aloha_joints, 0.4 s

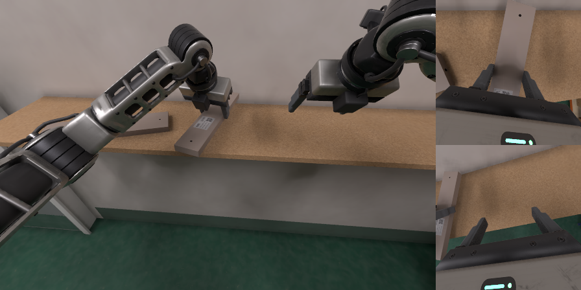R joints 87 47 -64 120 -116 98 65, 484 -177 1134, 61 -1 -79, 0 -100 0, 95. L joints 70 16 -51 88 -133 96 35, 574 51 1061, 47 -15 -87, -29 -96 0, 59. Torso joints 439. Camera 125 6 1321, 76 6 -65, 8 -100 0
[1.222, 0.278, -0.896, 1.531, -2.324, 1.683, 0.619, 0.54, 1.519, 0.820, -1.120, 2.095, -2.029, 1.713, 1.134, 0.87, 0.439]

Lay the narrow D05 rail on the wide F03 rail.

[1.172, 0.505, -0.756, 1.629, -2.097, 1.660, 0.242, 0.45, 1.518, 0.822, -1.119, 2.097, -2.030, 1.712, 1.134, 0.87, 0.439]
